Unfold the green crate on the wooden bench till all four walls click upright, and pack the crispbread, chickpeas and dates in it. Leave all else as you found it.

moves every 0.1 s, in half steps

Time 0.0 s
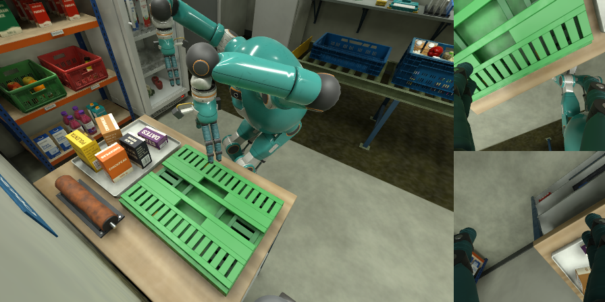C546 R448612468500600499535499406126t500425646i512574647m488574647e440568541 L491610366500600499464501593126t500575645i512426647m488426647e562572369

hold
R500494500e494508496 L500494500
R500482500e485516491 L500482500e502480505
R502468499e484512488 L501468502e506460508
R501454502499500503500e488498488 L503454501499500503500e508442514
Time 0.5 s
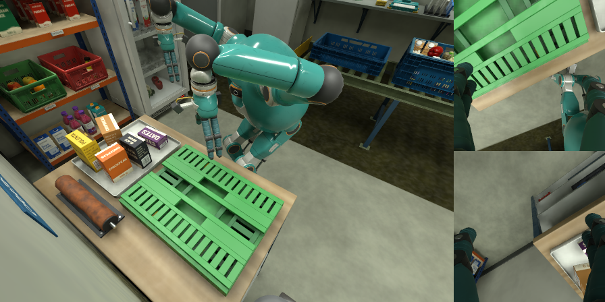C546 R448607468499600499535499406126t500425646i512574647m488574647e438570540 L491605366500600499464501593126t500575645i512426647m488426647e563568370

R501444502e494488487 L503444501e507434516
R501442502e498482486 L503442501e504434518
R502450499e502476490 L500450500e503438516
R502456499e503474492 L500454500e503438516
R500456500e506472493 L500456500e505438515
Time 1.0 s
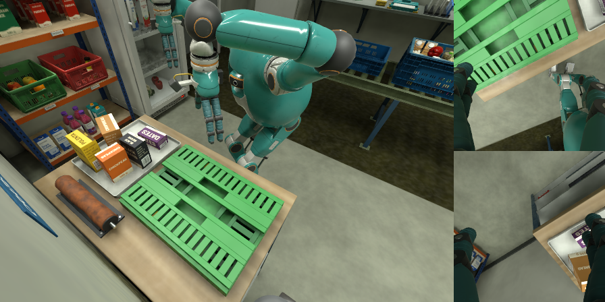C546 R448593468499600499535499406126t500425646i512574647m488574647e438564537 L491591366499600499464500593126t500575645i512426647m488426647e564550375

R500456500e507470497 L500456500e504436518
R500458500e509472496 L500460500e504436520
R500464500e509476496 L501464497e502438519
R499472498e510482498 L499472498e500438520
R497488497e509492496 L497486499e495444519
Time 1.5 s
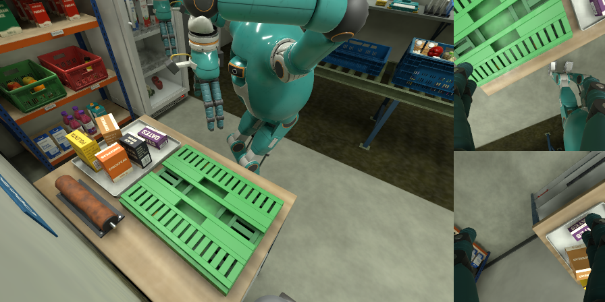C546 R449583468499600499535499407126t500425646i512574647m488574647e440557535 L491581366499600499464500593126t500575645i512426647m488426647e564533380

R495502498501500497500e502510495 L495500498501500497500e491470510
L497506497
hold
R502494499
R503496501
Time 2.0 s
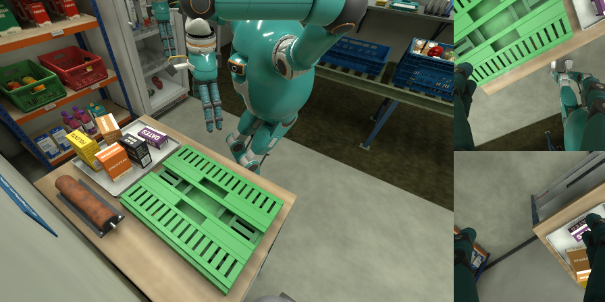C546 R448584468500600499535499406126t500425646i512574647m488574647e440559535 L491582366500600500464500593126t500575645i512426647m488426647e563529382

hold
B503503505
B507508514
B511515524
B515520532
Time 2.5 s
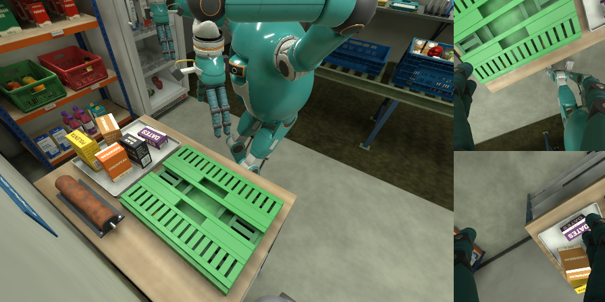C546 R448584458500600499540499408126t500425646i512574647m488574647e438559527 L496581358500600499460501591126t500575645i512426647m488426647e566529378

B518525539
B521529546
B523533552
B525535555
B526537558
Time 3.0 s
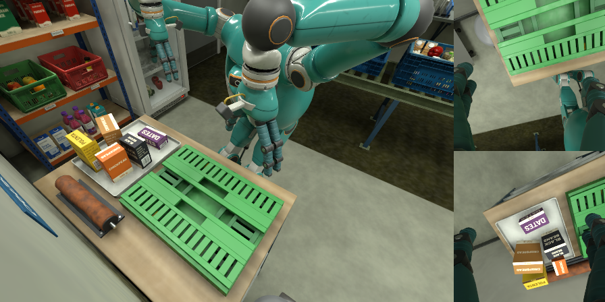C546 R454584418500600499556499417126t500425646i512574647m488574647e431558486 L519582329500600500443500582126t500575645i512426647m488426647e584529363

B527538560
B527538560
B526536557
B524534554
B522531550
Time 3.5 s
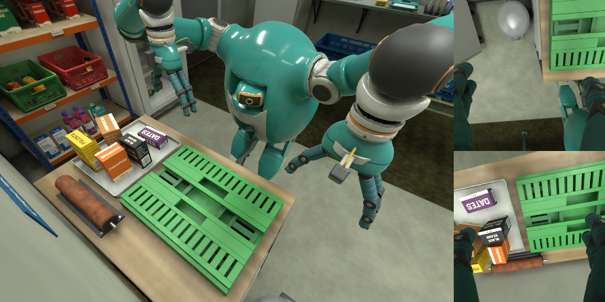C546 R469584375500600500573500431126t500425646i512574647m488574647e433558437 L552582302500600500427500568126t500575645i512426647m488426647e608529349

B520528545
B517523537
B514518529
B510513520
B506507512
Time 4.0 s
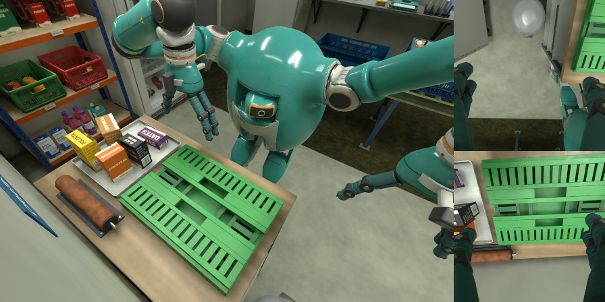C546 R481584354500600500580500440126t500425646i512574647m488574647e439558407 L572582291500600500420500560126t500575645i512426647m488426647e624529343

hold
hold
hold
hold
hold
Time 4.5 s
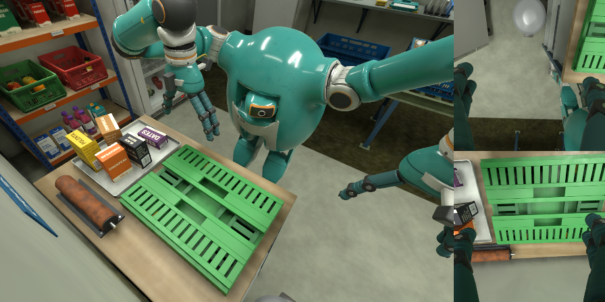C546 R481584354500600499580499440126t500425646i512574647m488574647e439558406 L572581291500600500419500559126t500575645i512426647m488426647e625529343

hold
hold
hold
hold
L504500498500498500500
L510498498500496500500
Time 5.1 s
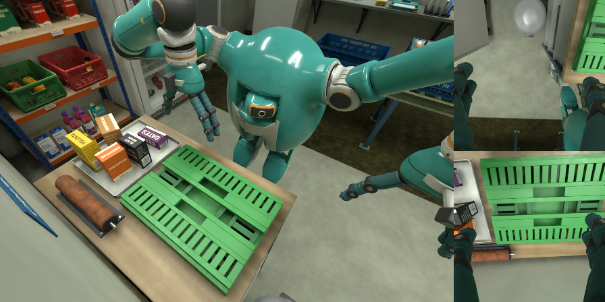C546 R481584353500600499580499440126t500425646i512574647m488574647e439558406 L572581291500600500419500559126t500575645i512426647m488426647e625529343

L517498499498494501500
L525498498499492503500
L531498497501490502500e525508507
L536500497501488502500e527510508
L537504499499486503500e532516508
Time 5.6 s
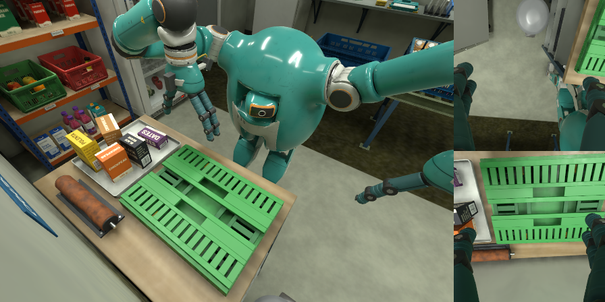C546 R481583353500600499580499440126t500425646i512574647m488574647e439558406 L580581290498600499414499551126t500575645i512426647m488426647e631532344

L539508500502484504500e536524506
L539510500502484505500e537526504
L538516501504484505500e537530499
L534522503506484504500
L525528502506486504500
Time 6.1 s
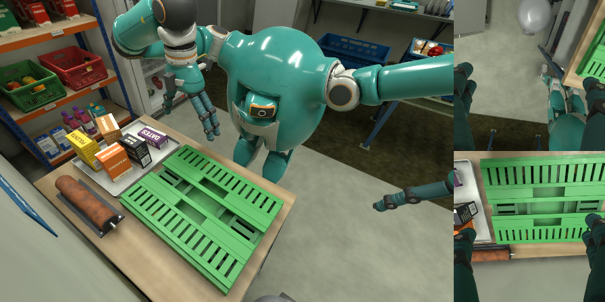C546 R481583354500600499580499440126t500425646i512574647m488574647e439558406 L590585290493600502407493537126t500575645i512426647m488426647e641540345

L517532504506488504500e526544489
L509534505508490503500e521548484
L498538505508492503500e515550478
L489538505507494501500e508548474
L477536508506498499500
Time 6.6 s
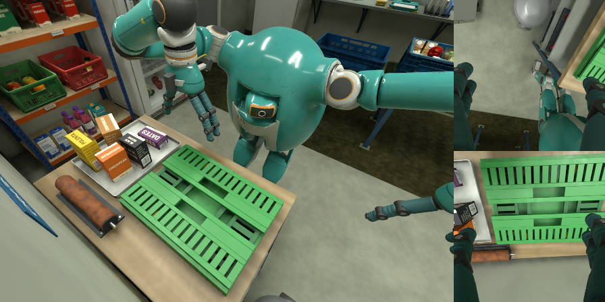C546 R481583354500600499580499440126t500425646i512574647m488574647e439558406 L590595292490599508405488529126t500575645i512426647m488426647e646553340

L468532507508500499500e493544468
L462530508507502497500e484544463
L457524506503504497500e478534464
L454520509502504495500e475526467
L452514510499504494500e470522467
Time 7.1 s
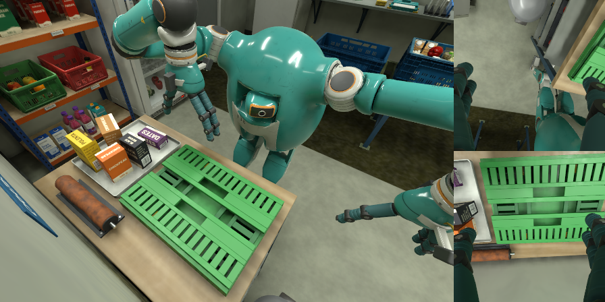C546 R481584354500600499580499440126t500425646i512574647m488574647e439558406 L579602294495599512405491531126t500575645i512426647m488426647e641562331

L452510510499506492500e467516469
L454506509497508493500e466510471
L456504510497508493500e465506474
L460498509495506493500e470502481
L465498509495504493500e471498480
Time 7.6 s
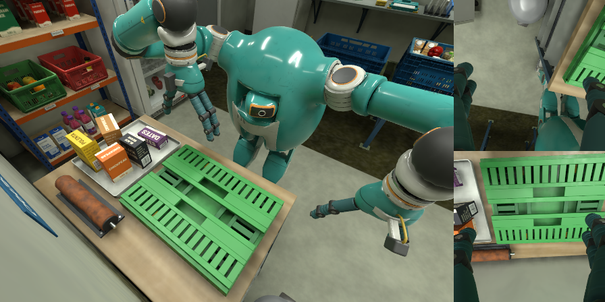C546 R481584354500600499580499440126t500425646i512574647m488574647e439558406 L567603297502600509407499537126t500575645i512426647m488426647e632565323

L471498508496504495500e475498483
L475496507497504497500e479496487
L483498505497504497500e485498491
L488496503497504497500e491496495
L494498501
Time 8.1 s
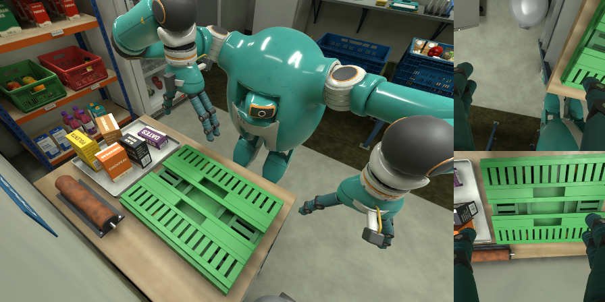C546 R481583354500600499580499440126t500425646i512574647m488574647e439558406 L562602298506600505409503541126t500575645i512426647m488426647e626564320

hold
L500500500
hold
hold
R497510493497486503500t500506500i500494500m500494500e499494503 L483500512501488497500t500494500i500506500m500506500
R494520485494472507500t500512500i500488500m500488500e497486508 L465500524504478494500t500488500i500512500m500512500
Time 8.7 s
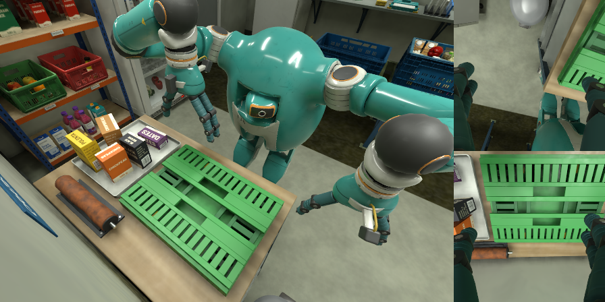C546 R481585352498600498584500446125t500428646i512570647m488570647e439558406 L560602300507600506406504535126t500572646i512429647m488429647e625564320

R492524482493464510500e497480512 L453500532508472492500t500488500i500512500m500512500e456496480
R492524482491464510500t500510499i500490499m500490499e497474514 L451500532508468492500t500490500i500511500m500511500e453488483
R494524481491464510500t500507500i500490500m500490500e496472517 L449500533507468490500t500493500i500510500m500510500e452486486
R492526482493464510500t500506500i500496500m500496500e497476514 L450502535507468490500t500495500i500504500m500504500e451486487
R492524482492464508500t500505500i500495500m500495500e496490511 L449500533506468493500t500495500i500504500m500504500e453486488
